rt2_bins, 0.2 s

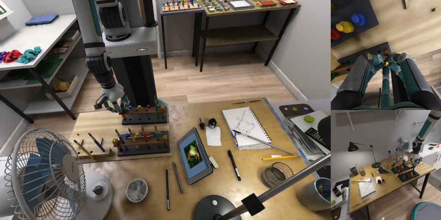R 459 10 124, 0 0 -100, -97 -22 0, 20, tips 0 -17 147, 16 -5 147, 10 15 147, -11 15 147, -17 -5 147. Base. Camera 964 244 668, -65 -2 -76, 6 100 -7

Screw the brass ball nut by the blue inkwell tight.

0 128 128 132 128 128 128 230 128 128 128 128 128 128 128 128 128 128 128 128 128 128 128 128 128 128
